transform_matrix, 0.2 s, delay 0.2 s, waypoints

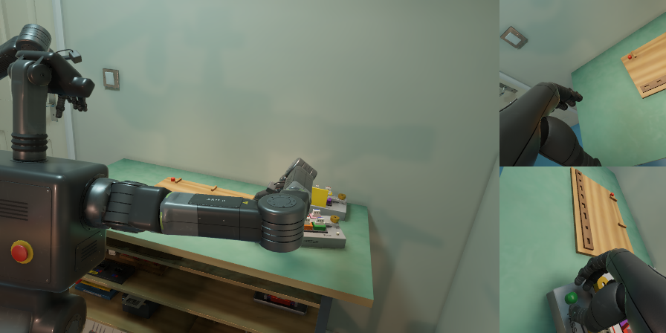R 395 -502 73, -1 0 -100, 61 79 0, 27, tips 15 26 124, 24 68 125, 6 68 125, -10 41 62, -22 40 56. L 386 123 361, 0 0 -100, -100 0 0, 96, tips 15 12 123, 21 -106 124, 4 -106 125, -13 -107 122, -28 -104 102. Base. Camera -558 -544 598, 93 10 -34, 14 -99 9
right matrix: -0.793 0.609 -0.007 0.395 0.609 0.793 0.000 -0.502 0.005 -0.004 -1.000 0.073; gripper: 0.027; thumb: 0.015 0.026 0.124; index: 0.024 0.068 0.125; middle: 0.006 0.068 0.125; ring: -0.010 0.041 0.062; little: -0.022 0.040 0.056
left matrix: -0.001 -1.000 -0.004 0.386 -1.000 0.001 0.004 0.123 -0.004 0.004 -1.000 0.361; gripper: 0.096; thumb: 0.015 0.012 0.123; index: 0.021 -0.106 0.124; middle: 0.004 -0.106 0.125; ring: -0.013 -0.107 0.122; little: -0.028 -0.104 0.102
base: 0.000 0.000 0.000

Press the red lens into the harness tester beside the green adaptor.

right matrix: -0.648 0.762 -0.008 0.452 0.762 0.648 -0.001 -0.431 0.004 -0.007 -1.000 0.100; ring: -0.010 0.041 0.065; little: -0.021 0.040 0.059
left matrix: 0.001 -1.000 -0.002 0.385 -1.000 -0.001 0.000 0.124 0.000 0.002 -1.000 0.361
